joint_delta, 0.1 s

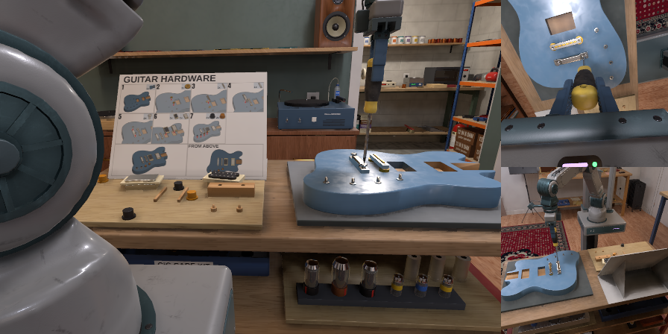R joints 36 35 -6 69 4 76 57, 525 -354 1119, 0 0 -100, -99 15 0, 31. Torso joints 547. Camera -96 -152 1134, 95 7 -31, 7 -100 -2

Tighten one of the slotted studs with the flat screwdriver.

R473501457504523503765491
